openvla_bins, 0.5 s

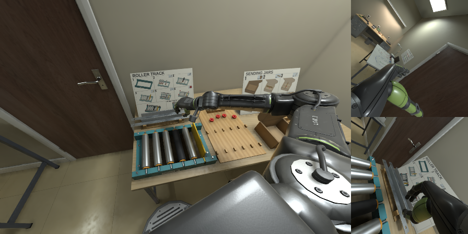R 34 -22 672, -10 46 88, -80 -56 20, 26, tips 15 26 125, 24 67 125, 7 68 125, -10 40 66, -21 39 59. L -464 -67 70, -30 -72 63, 95 -20 22, 96, tips 15 12 123, 21 -106 124, 4 -106 125, -13 -107 122, -28 -104 102. Base. Head -26 47. Camera 627, 0 -68 -73

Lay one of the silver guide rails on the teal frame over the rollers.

86 120 150 103 171 177 70 128 128 128 128 128 128 128 128 128 128 128 128 128 128 128 127 128 128 128 128 128 255 128 128 128 128 128 128 128 128 128 128 128 128 128 128 128 128 128 128 128 128
